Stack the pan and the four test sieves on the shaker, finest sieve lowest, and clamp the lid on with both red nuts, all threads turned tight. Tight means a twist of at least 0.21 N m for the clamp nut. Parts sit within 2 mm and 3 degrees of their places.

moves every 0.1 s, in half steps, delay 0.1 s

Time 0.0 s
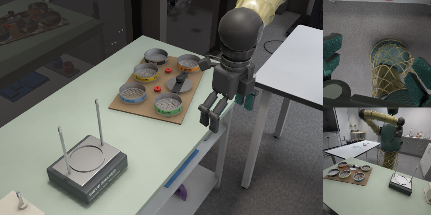C540 R537643417499600500575501566112e606571514

hold
B502500504
B508500515
B516500531
R494502500 B524501545
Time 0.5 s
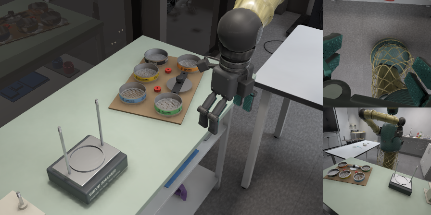C540 R535643415499600500573501568112e603571514

R496502499 B530502556
B535502564
B537502568
R499500499 B538502571
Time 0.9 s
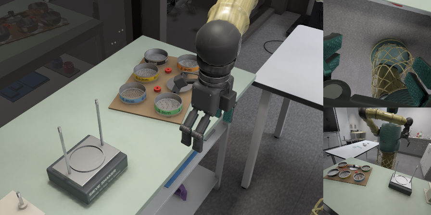C540 R523643401499600499560501580112e574571511

B537502570
B534502564
B530502555
B524501543
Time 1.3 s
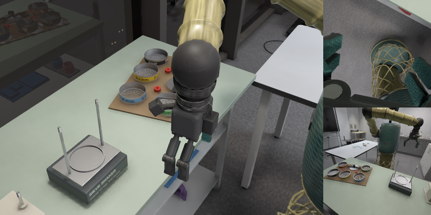C540 R512643382499600499543501590112e540571500

R503498503 B516501528
B508500514
R504498501
hold
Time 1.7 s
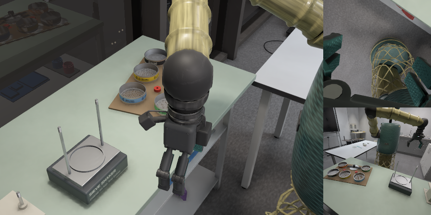C540 R509643375499600499536501593112e525571494

hold
hold
R503504523500504500500
R506508547500506500500
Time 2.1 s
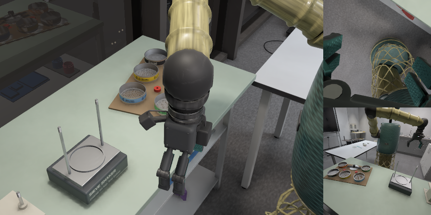C540 R509643376499600499537501593112e525571494

R507514576500510500500
R507520596500514500500
R510522605500514500500
R511522606501514499500
